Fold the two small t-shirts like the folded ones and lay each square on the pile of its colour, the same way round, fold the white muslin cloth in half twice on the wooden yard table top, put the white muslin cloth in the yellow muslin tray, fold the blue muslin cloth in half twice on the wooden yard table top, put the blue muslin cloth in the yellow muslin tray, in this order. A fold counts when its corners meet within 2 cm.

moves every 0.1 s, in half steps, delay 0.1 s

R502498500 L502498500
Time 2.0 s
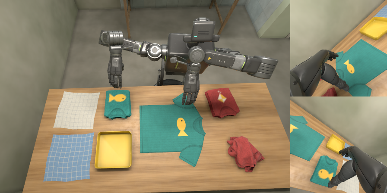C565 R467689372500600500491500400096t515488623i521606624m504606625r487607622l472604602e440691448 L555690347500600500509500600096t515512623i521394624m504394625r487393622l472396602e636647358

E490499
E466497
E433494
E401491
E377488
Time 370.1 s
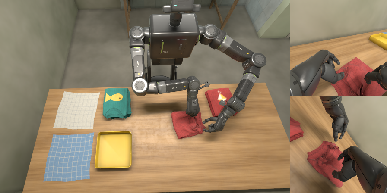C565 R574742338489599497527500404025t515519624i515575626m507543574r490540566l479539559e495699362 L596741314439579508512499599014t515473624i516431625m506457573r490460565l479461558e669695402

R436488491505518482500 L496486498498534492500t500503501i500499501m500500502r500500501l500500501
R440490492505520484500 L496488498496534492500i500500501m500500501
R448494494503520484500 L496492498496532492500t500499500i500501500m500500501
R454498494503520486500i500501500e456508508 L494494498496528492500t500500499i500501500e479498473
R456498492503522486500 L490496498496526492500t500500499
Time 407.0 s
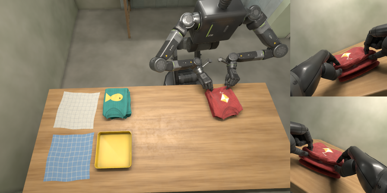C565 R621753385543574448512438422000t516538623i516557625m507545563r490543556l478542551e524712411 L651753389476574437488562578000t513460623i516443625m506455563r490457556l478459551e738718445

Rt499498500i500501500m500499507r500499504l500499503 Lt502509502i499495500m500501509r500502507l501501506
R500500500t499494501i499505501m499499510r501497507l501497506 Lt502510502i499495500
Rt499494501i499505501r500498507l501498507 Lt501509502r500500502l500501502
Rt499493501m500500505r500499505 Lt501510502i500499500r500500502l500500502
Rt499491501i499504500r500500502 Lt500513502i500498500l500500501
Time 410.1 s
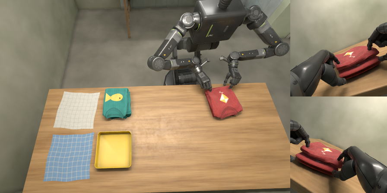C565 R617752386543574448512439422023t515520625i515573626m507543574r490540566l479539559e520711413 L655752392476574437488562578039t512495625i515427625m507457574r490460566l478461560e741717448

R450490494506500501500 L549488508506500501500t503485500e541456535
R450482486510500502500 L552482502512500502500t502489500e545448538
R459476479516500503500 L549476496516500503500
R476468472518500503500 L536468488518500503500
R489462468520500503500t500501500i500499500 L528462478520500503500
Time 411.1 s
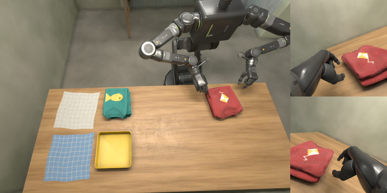C565 R604738375540586469514461409022t515521625i515573626m507543574r490540566l479539559e505689421 L671738386472587459486539591021t515479625i515428625m507457574r490460566l479461559e754694457

R501480484508500503500 L501480484508500501500
R499488492504500501500
R500496500
L500498502500500500500
hold
hold
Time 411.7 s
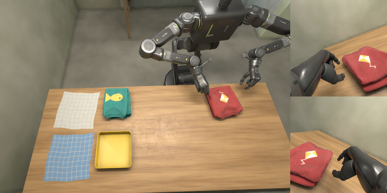C565 R604735373539588473514466407022t515521625i515573626m507543574r490540566l479539559e506684420 L671735383471588463485534593022t515479625i515428625m507457575r490460566l479461560e754689455

R493492493503500505500 L509490497505498497500
R486482486507502509500t500501500i500499500 L520482491509498493500t500499500
R476470476510504514500e500460500 L531470483514496490500
R467462468515506519500e500448500 L542462478520496487500
R463456464517506523500 L546456477523496485500i500501500
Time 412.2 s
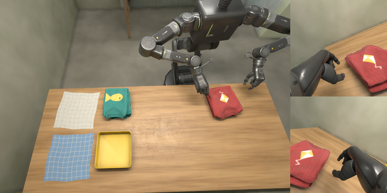C565 R600731369531592478515472405021t516522625i515572626m507543574r490540566l479539559e505680420 L677731380477592469485528595021t515478625i515428625m507457575r490460566l479461560e754685455

R465456466515504523500 L544456479521496485500
R474464473514502516500 L535464483516496486500
R481476481510502512500 L524476490514498490500
R489488490 L511488496
hold
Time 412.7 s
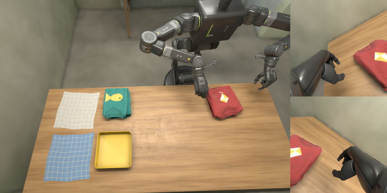C565 R593723362517598489515486402021t516522625i515572626m507543574r490540566l479539559e507670419 L686723376488598484485514598020t515478625i515428625m507457575r490460566l479461560e754675454

hold
hold
B500499500
R500498502 B500496500
B499492500
B498487499
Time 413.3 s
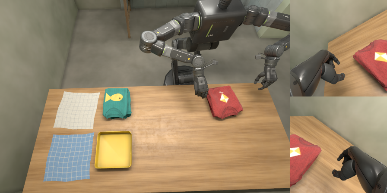C565 R592722361516598488515486402021t516522625i515572626m507543574r490540566l479539559e506669419 L686723376488598484485514598020t515478625i515428625m507457575r490460566l479461560e753675454

R496498501500500500500 L496496501 B498482499
B497477499
B497473499
B497470498
B496465498
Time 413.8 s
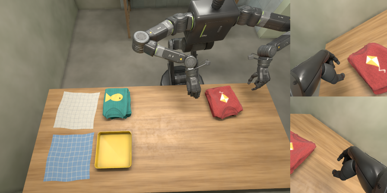C565 R579722361516598488515486402021t516522625i515572626m507543574r490540566l479539559e495669419 L673722375488598484485514598020t515478625i515428625m507457575r490460566l479461560e742675453

B495461498
B495458498
B495454497
B494451497
B494448497
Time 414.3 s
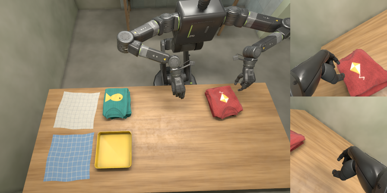C565 R556722361516598488514486402021t516522625i515572626m507543574r490540566l479539559e473669419 L650722374488598484486514598020t515478625i515428625m507457575r490460566l479461560e721675451

B494445497
B493441497
B493438497
B493437497
B492435497
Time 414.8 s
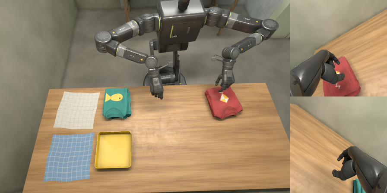C565 R523722360516598488513486402021t516522625i515572626m507543574r490540566l479539559e442669420 L617722373488598485487514598020t515478625i515428625m507457575r490460566l479461560e689675449

R500498502 B492433496
B492432496
B492430496
B492430497
B492429497
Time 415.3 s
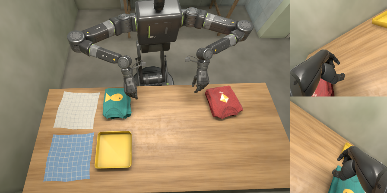C565 R484722360516598488511486402021t516522625i515572626m507543574r490540566l479539559e404669421 L578722371488598485489514598020t515478625i515428625m507457575r490460566l479461560e652675446

B491429496
B491428496
B492428496
B492428496
B492429496
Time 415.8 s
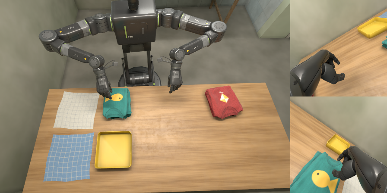C565 R443722361515598488510486401021t516522625i515572626m507543574r490540566l479539559e364669423 L537722371487598485490514599020t515478625i515428625m507457575r490460566l479461560e613675445

B492431497
B492432497
B492433496
L502498502 B492435496
B492437497
